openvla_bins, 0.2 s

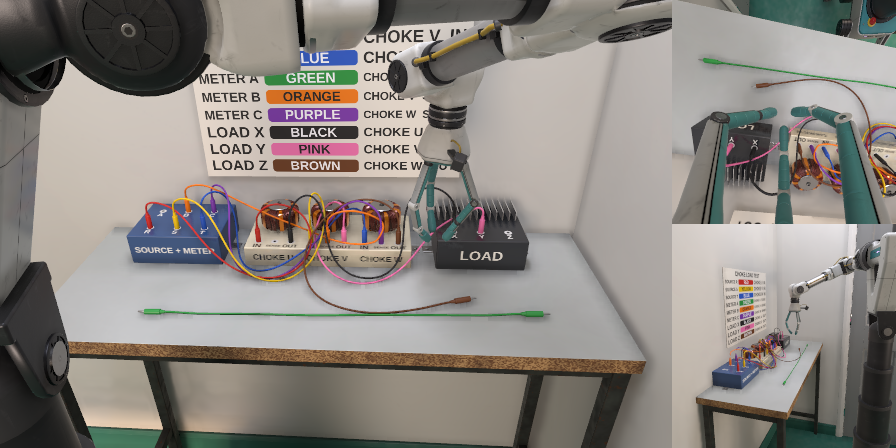R 179 15 925, 1 87 50, -91 -20 37, 25, tips 0 -19 200, 17 9 200, -17 10 199. Base. Camera 616, -3 -87 -50

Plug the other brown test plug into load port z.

135 139 124 126 108 108 37 128 128 128 128 128 128 128 128 128 128 128 128
